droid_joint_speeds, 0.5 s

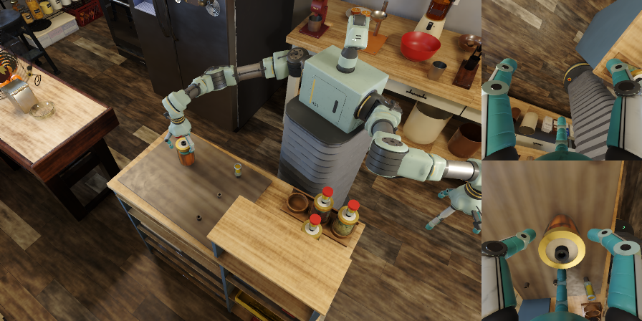R joints 72 42 -57 72 118 -132 -83, 585 -362 133, 0 0 -100, -90 43 0, 90, tips 0 -53 146, 46 27 147, -46 26 146. L joints 115 20 77 114 -82 -101 60, 163 586 282, 0 0 -100, 96 -27 0, 142, tips 0 82 147, 71 -41 147, -71 -41 147. Torso joints 383. Base. Camera 990 540 1221, -39 -48 -79, -76 64 -1

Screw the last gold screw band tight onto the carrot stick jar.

[-0.04, -0.02, 0.09, 0.00, 0.01, -0.08, -0.60, 0.36, 0.000, 0.000, 0.000, 0.000, 0.000, 0.000, 0.000, 0.000, 0.000, 0.00, 0.00, 0.00, 0.00, 0.00, 0.00, 0.00, 0.00, 0.000, 0.000, 0.000, 0.000, 0.000, 0.000, 0.000, 0.000, 0.000, 0.000, 0.000, 0.000, 0.000]
